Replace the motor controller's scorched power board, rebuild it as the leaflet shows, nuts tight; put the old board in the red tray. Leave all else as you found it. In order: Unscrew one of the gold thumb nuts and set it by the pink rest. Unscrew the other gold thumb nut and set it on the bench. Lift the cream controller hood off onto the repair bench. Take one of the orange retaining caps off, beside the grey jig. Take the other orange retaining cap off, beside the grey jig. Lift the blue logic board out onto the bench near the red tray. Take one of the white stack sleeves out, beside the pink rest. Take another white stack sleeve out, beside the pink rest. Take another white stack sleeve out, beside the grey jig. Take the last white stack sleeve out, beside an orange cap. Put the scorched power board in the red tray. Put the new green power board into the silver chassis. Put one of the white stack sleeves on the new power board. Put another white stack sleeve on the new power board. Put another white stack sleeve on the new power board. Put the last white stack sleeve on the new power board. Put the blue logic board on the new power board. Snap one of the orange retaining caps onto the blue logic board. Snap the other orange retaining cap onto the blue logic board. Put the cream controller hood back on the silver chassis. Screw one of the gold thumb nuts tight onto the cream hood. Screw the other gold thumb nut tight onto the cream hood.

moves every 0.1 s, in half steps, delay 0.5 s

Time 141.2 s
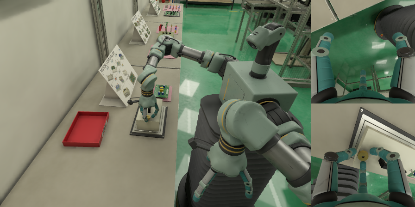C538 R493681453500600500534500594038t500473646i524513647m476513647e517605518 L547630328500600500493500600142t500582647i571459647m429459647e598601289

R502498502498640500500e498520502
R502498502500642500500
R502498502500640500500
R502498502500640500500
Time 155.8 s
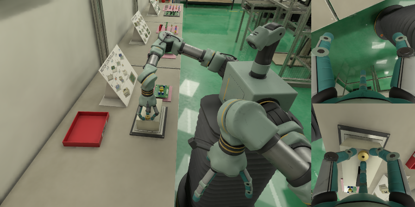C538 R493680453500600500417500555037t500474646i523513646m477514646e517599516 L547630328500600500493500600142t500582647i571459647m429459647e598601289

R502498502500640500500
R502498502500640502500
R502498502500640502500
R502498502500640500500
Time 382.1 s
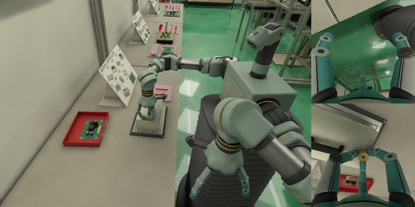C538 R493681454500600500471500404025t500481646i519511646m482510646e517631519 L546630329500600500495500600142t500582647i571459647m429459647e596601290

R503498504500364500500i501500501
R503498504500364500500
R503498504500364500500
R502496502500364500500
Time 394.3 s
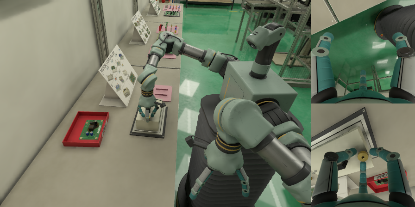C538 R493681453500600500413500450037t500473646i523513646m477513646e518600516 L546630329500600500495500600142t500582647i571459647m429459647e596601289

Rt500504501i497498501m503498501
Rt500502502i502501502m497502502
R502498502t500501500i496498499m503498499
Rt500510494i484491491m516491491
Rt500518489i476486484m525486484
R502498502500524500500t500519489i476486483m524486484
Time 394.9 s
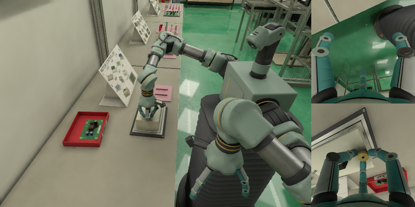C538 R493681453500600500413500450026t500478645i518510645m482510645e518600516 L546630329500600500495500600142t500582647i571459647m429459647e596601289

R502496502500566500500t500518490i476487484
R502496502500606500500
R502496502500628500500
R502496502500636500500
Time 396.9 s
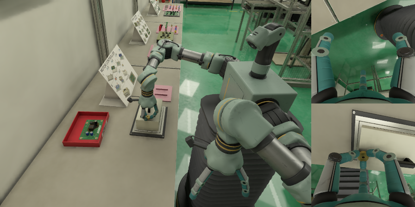C538 R493681453500600500556500583020t500482645i516508645m484509645e517612519 L546631329500600500495500600142t500582647i571459647m429459647e596601289

R502494502500638500500
R502494502500636500500
R502496502500636500500
R502496502498638500500
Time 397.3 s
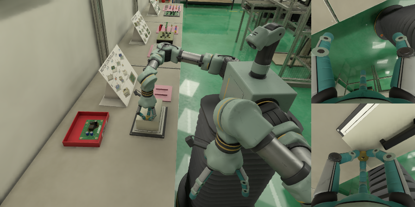C538 R493681453500600500598500519020t500482645i516508645m484509645e517616520 L545630329500600500495500600142t500582647i571459647m429459647e596601289

R502496502498638500500
R502494502500638500500
R502494502500636500500
R502494502500612500500
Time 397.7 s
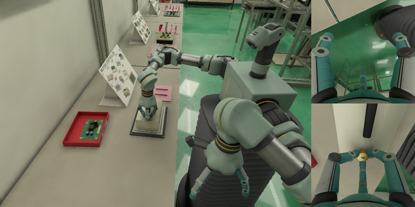C538 R493681453500600500582500442020t500482645i515508645m484508645e517621520 L546630329500600500495500600142t500582647i571459647m429459647e596601289

R502494502500570500500
hold
hold
R502494502498502500500i477486484m523487484
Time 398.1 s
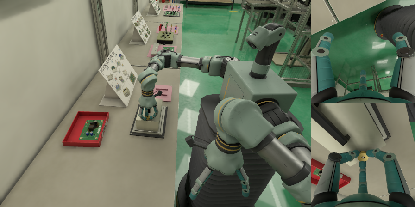C538 R493681453500600500516500401020t500482645i515508645m483508645e517627520 L546630329500600500495500600142t500582647i571459647m429459647e596601289

hold
hold
R502496502t500513493i482490489m518490489
R500498502500498500500t500505498i494496497m506496497
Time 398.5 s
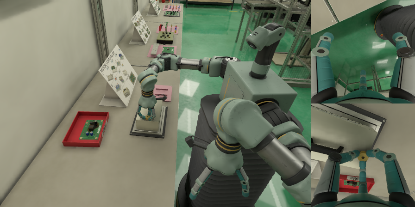C538 R493681453500600500466500406020t500482645i515508645m483508645e517631519 L546630329500600500495500600142t500582647i571459647m429459647e596601289

Rt500499500i501500500m499500500
R501498504500490500500t500498500i502501500m498501500
R503498504500454500500t500497500i502502500m498502500
R503498504500412500500i502501500m498502500
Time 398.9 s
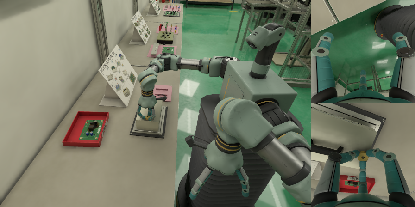C538 R493681453500600500465500406020t500482645i516508645m484508645e517631519 L546630329500600500495500600142t500582647i571459647m429459647e596601289

R502498502500380502500t500498500i502501500
R502498502500366502500
R502498502500364502500t500498500i502501500m499501500
R503498504502364500500t500497501i503502501m498502501
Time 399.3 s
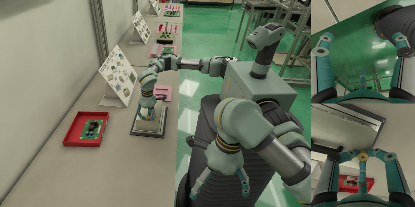C538 R493681453500600500468500405025t500479645i518509645m482509645e517631519 L546630329500600500495500600142t500582647i571459647m429459647e596601289

R503498504500364500500t500497501m497502501
R503498504500364500500i502502501
R502498502500364500500
R502496502500364500500m499501501
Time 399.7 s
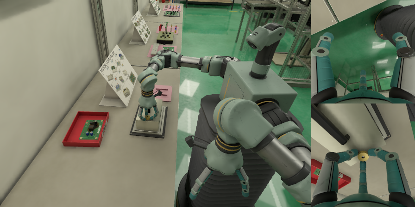C538 R493681453499600500534500406030t500477645i520511645m480511645e517626520 L546630329500600500495500600142t500582647i571459647m429459647e596601290

R502496502500364500500t500499500
R502496502500364500500
R502498502500364502500
R502498502500362502500
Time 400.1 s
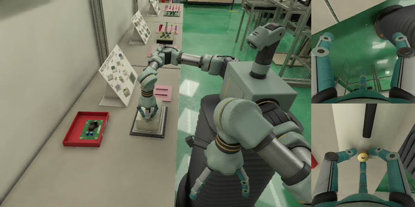C538 R493681454500600500591500459036t500474646i522513646m477513646e517620520 L546630329500600500495500600142t500582647i571459647m429459647e596601290

R503498504500362500500
R503498504500364500500
R500498502500364500500
R502498502500364500500
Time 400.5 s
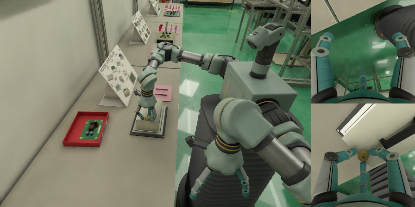C538 R493681453500600500593500536037t500473646i522513646m476514647e517615520 L546630329500600500495500600142t500582647i571459647m429459647e596601290

R502496502500364500500
R502496502500364500500
R502496502500364500500
R500498502500364500500
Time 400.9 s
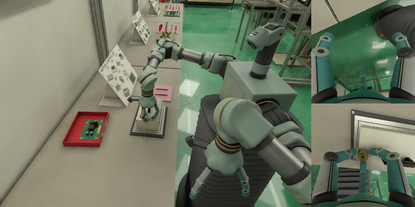C538 R493681454500600500540500592037t500473646i523513646m476514647e517610519 L546630329500600500495500600142t500582647i571459647m429459647e596601290

R503498504500364500500
R500498502500362500500
R503498504500362500500
R502498502500362500500
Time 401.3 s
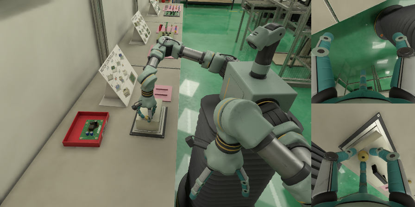C538 R493681453500600500462500593037t500473646i523513646m476514647e518606518 L546630329500600500495500600142t500582647i571459647m429459647e596601290

R502498502500364500500
R502498502500372500500
R502498502500408500500
R502496502500450500500
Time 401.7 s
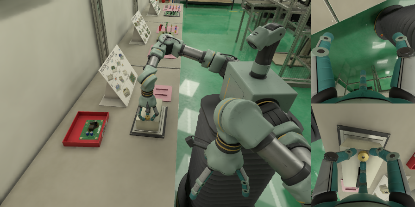C538 R493681453500600500407500538037t500473646i523513646m477513647e518603517 L546630329500600500495500600142t500582647i571459647m429459647e596601290

R502496502
hold
hold
hold
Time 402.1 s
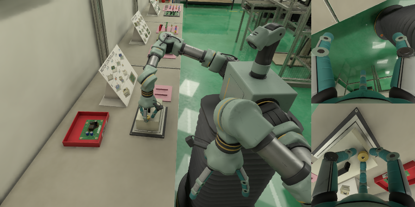C538 R493681453500600500407500462037t500473646i523513646m477513647e518601516 L546630329500600500495500600142t500582647i571459647m429459647e596601290

Rt500508500i496498500m505497500
Rt500510500
Rt500504500i496498500m505497500
Rt500501500i496498500m505497500
Rt500499500i496498500
Rt500503499i497498499m504497498
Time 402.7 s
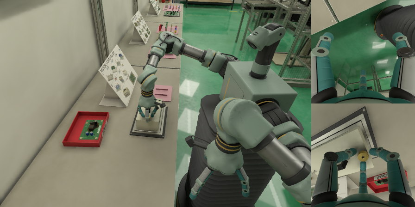C538 R493681453500600500413500450037t500473646i523513646m477513647e518600516 L546630329500600500495500600142t500582647i571459647m429459647e596601290

Rt500510496i489494494m512493493
Rt500516492i482490489m519489488
R502498502500524500500t500517492i480489488m521489487
R502498502498566500500m521489487
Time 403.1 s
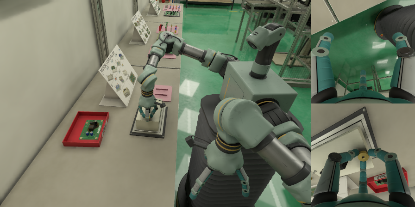C538 R493681453500600500413500450025t500479647i518511647m482510647e518600516 L546630329500600500495500600142t500582647i571459647m429459647e596601290

R502496502498606500500
R502496502498628500500m520488488
R502496502500636500500m519487488
R502496502500638500500t500518491i477489486m521485486
R502496502500638500500t500520489i474488483m523483483
R500496502500636500500t500521488i473487482m525483482
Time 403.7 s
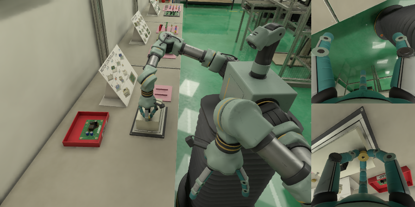C538 R493681454500600500408500461021t500482646i517509646m484509646e518600516 L546630329500600500495500600142t500582647i571459647m429459647e596601290

R500496502500636500500
R500496502500638500500
R500496502500638502500
R500496502500638502500
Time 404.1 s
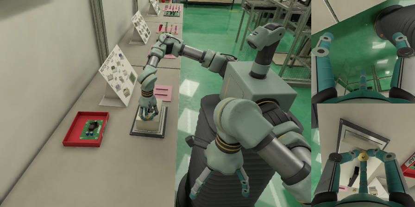C538 R493681454500600500407500536021t500482646i517508646m485510646e518603517 L546630329500600500495500600142t500582647i571459647m429459647e596601290

R500496502500636500500
R500496502498636500500
R501496504498638500500i473488482m524482482
R501496504500638500500
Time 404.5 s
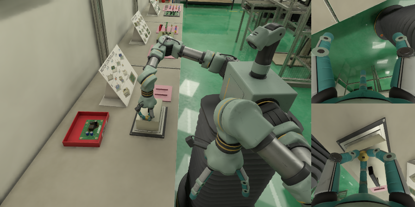C538 R493681453500600500460500592020t500482645i517508645m485510646e518606518 L546630329500600500495500600142t500582647i571459647m429459647e596601289

R503496504500638500500e496534501
R503496504500638500500
R503496504500636500500
R503496504500636500500
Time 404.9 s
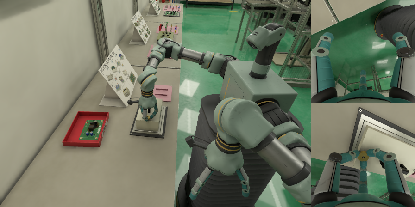C538 R493682453500600500538500593020t500482645i517509645m485510646e517610518 L546630329500600500495500600142t500582647i571459647m429459647e596601290

R502496502500636500500
R502496502500638500500
R502496502500638500500
R503496504500638500500
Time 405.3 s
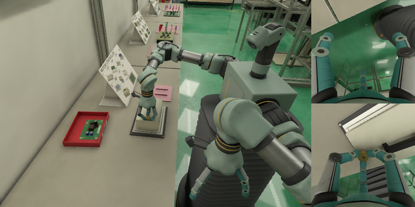C538 R493682453500600500593500537020t500482645i516509645m484509646e517615520 L546630329500600500495500600142t500582647i571459647m429459647e596600289

R502494502500636500500
R502494502500636500500
R502496502500636500500
R502496502498638500500
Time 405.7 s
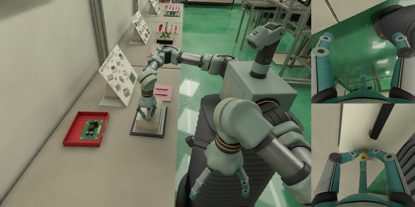C538 R493682453500600500592500460020t500482645i516510645m484509646e517620520 L546630329500600500495500600142t500582647i571459647m429459647e596601289

R502496502498614500500
R502494502500572500500
hold
R502494502500508500500t500515492i480491489m519487488
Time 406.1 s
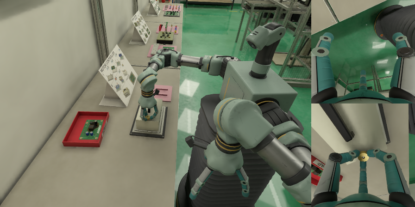C538 R493682453500600500535500406020t500482645i516510645m485509646e517625520 L546630329500600500495500600142t500582647i571459647m429459647e596601289

Rt500514493i481492490m517488489
hold
Rt500515493
hold
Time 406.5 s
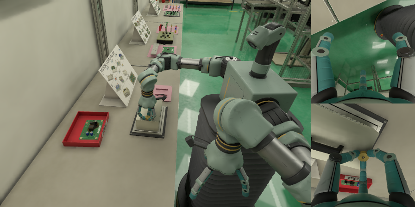C538 R493682454500600500469500405020t500482645i516510645m485509646e517630519 L546630329500600500495500600142t500582647i571459647m429459647e596601289

R502494502
hold
R502492502
hold
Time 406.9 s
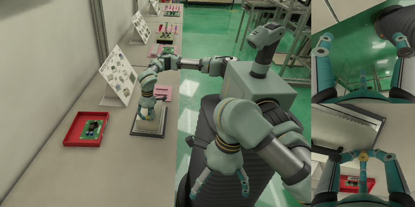C538 R493682453500600500465500406021t500482646i516510645m484509646e517630519 L546630329500600500495500600142t500582647i571459647m429459647e596601289

hold
R502494502t500508496i490495495m509493495
R502494502500498500500t500500499i499500500m501500500
Rt500499500i501501500m499501500
R502496502500490500500t500498500i502502500m498501500
R502498502500454500500t500497500i503502499m497501499
R502498502500412500500t500495500i504502500m495503500
R503498504500380500500t500495500
R503498504500368500500i503501501
R503498504500364500500i502501501
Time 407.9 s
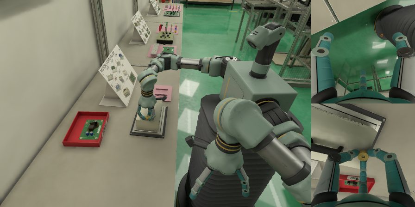C538 R493681453500600500466500406025t500480646i518511646m483510647e517630519 L546630329500600500495500600142t500582647i571459647m429459647e596601289

R502498502500364500500m499500500
R502498502500364500500m499500500
R502498502500364500500t500500501
R502498502500364500500
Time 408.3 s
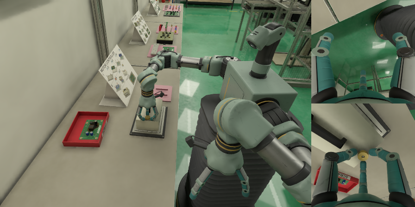C538 R493681453500600500515500401035t500474646i521513646m478513646e517627520 L546630329500600500495500600142t500582647i571459647m429459647e596601289

R502498502500364500500
R502496502500364500500
R503498504500362500500
R502496502500362500500
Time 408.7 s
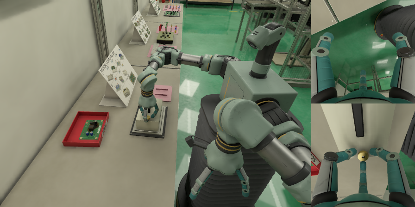C538 R493681453500600500581500441037t500473646i523513647m477513646e517621520 L546630329500600500495500600142t500582647i571459647m429459647e596601289

R502498502498364500500
R502498502498364500500i501500500
R503498504500364500500
R503496504500364502500
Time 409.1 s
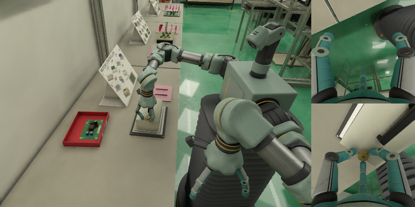C538 R493681453500600500599500517037t500473647i523513647m477513647e517616519 L546630329500600500495500600142t500582647i571459647m429459647e596601289

R502498502500364502500
R502496502500364500500
R502498502500362500500
R500498502500364500500
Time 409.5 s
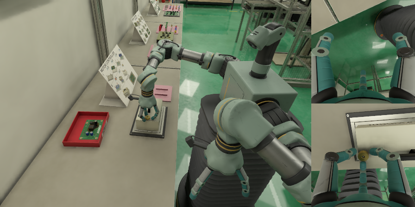C538 R493681453500600500557500582037t500473647i523513647m477513647e517611519 L546630329500600500495500600142t500582647i571459647m429459647e596601289

R500498502500364500500
R503498504500364500500
R502496502500364500500
R503498504500364500500
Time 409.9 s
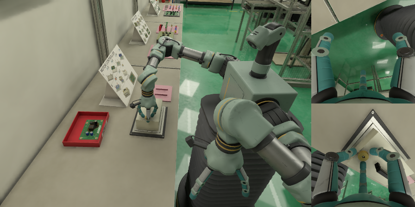C538 R493681453500600500481500598037t500473647i523513647m477513647e518607518 L546630329500600500495500600142t500582647i571459647m429459647e596601289

R502498502500362500500
R502498502500362500500
R502498502500370500500
R502498502500408500500
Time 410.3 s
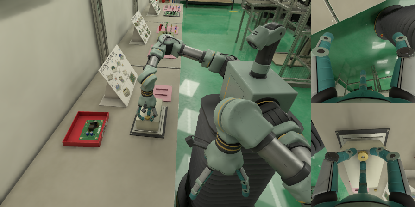C538 R493681453500600500417500555037t500473647i523513647m477513646e518603517 L546630329500600500495500600142t500582647i571459647m429459647e596601289

hold
R502496502500484500500
hold
hold
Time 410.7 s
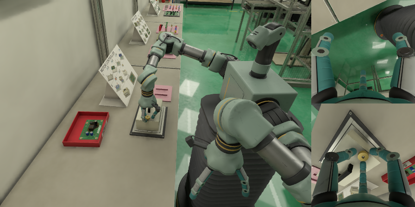C538 R493681453500600500402500479037t500473647i523513647m477513646e518601516 L546630329500600500495500600142t500582647i571459647m429459647e596601289

hold
hold
hold
R500500502
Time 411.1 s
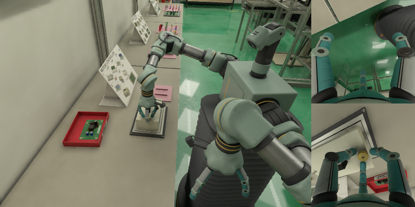C538 R493681453500600500413500450037t500473647i523513647m477513646e518600516 L546630329500600500495500600142t500582647i571459647m429459647e596601289

hold
hold
R503500504
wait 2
R502498502
Rt500506500i495498500m504498500
hold
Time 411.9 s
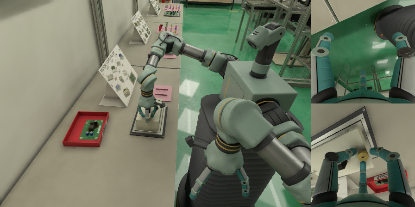C538 R493681453500600500413500450037t500473647i523513647m477513646e518600515 L546630329500600500495500600142t500582647i571459647m429459647e596601289

Rt500506500i495497500m504498500
Rt500505500i496497500m504498500
Ri496497500m504498500
Rt500502499i499499500m501500500
Rt500510495i489494494m510494495
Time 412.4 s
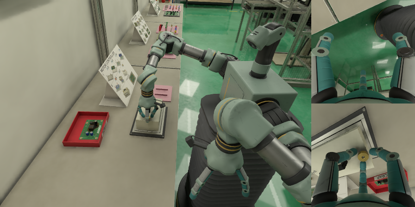C538 R493682453500600500413500450033t500476647i521512647m478512646e518600516 L546630329500600500495500600142t500582647i571459647m429459647e596601289

Rt500517491i480488487m519489488
R502498502500524500500t500520490i477486485m522487486
R502496502500568500500t500521488i475485483m524486484
R502496502498610500500t500520489i477487485m521487486
R500496502498634502500t500516492i481489489m517489490
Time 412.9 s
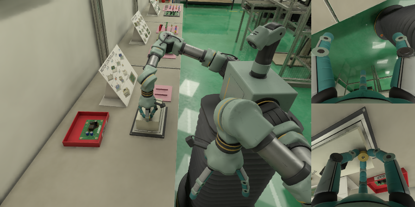C538 R493681453500600500413500450024t500481647i517510647m482510647e518600515 L546630329500600500495500600142t500582647i571459647m429459647e596601289

R500496502500642502500t500517492i479489488m518488489
R500496502500642500500t500519490i477487485m521487487
R500496502500644500500t500521488i474486482m523485484
R500496502498642500500t500522487i473485481m525485483
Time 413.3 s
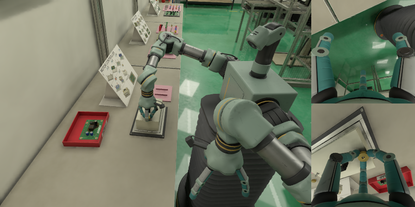C538 R493682453500600500408500462020t500483646i516509646m484510645e518600516 L546630329500600500495500600142t500582647i571459647m429459647e596601289

R502496502500644500500
R503494504500642500500i474485482
R503494504500644500500
R503494504500642500500
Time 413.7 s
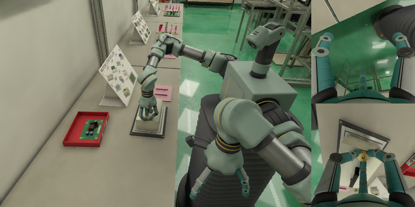C538 R493682453500600500408500539020t500482646i516509646m484509645e518603517 L546630329500600500495500600142t500582647i571459647m429459647e596601289

R503494504500644500500
R503494504500642500500
R503494504500644500500
R502494502500642500500e496534501
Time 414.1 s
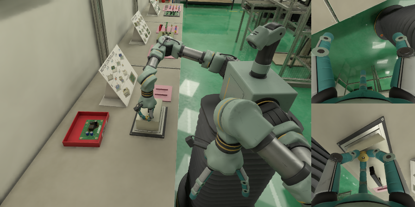C538 R493682453500600500467500594020t500483646i515509646m484509645e517606518 L546630329500600500495500600142t500582647i571459647m429459647e596601289

R502494502500644500500
R502494502500642500500
R503494504500626500500t500520489i476486484m522486485
R502494502500596500500t500522488i474484482m524484483
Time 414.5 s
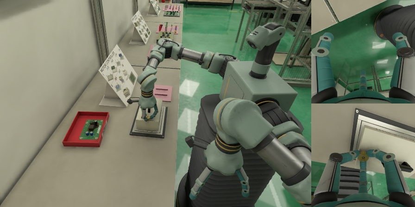C538 R493682453500600500547500588020t500483646i515509646m484509645e517610519 L545630329500600500495500600142t500582647i571459647m429459647e596601289

R502494502500570500500t500516492i480488488m518487489
R502494502500554500500t500515493i481489489m517488490
R503494504500550500500t500516492i479489487m517487489
R503496504500548500500t500519490i476488485m520485487
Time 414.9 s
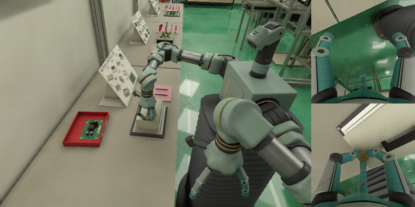C538 R493682453500600500597500524020t500483646i516509646m484510645e517615520 L545630329500600500495500600142t500582647i571459647m429459647e596600289

R503496504500548500500t500521488i473487482m522483484
R502494502500548500500t500522488i472487481m523482483
R502494502500542500500
R502494502500532500500
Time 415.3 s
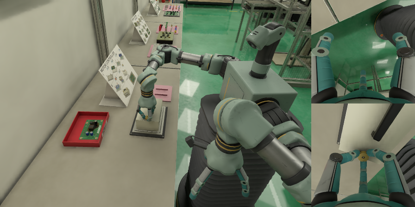C538 R493682453500600500597500476020t500482646i517508646m485510645e517618520 L546630329500600500495500600142t500582647i571459647m429459647e596601289

R505494503500524502500
R505494503500518500500
R502498502500494500500i470489481m521480484
hold
